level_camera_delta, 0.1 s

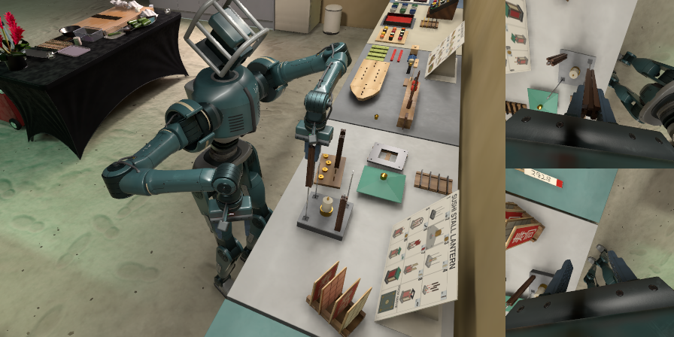R -83 762 593, 0 100 1, -99 0 -10, 66. L 173 724 874, 1 100 1, -90 0 44, 22. Base. Camera 1086, -2 66 75, 100 4 0

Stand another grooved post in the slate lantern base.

R500500500 L500506501499500500479
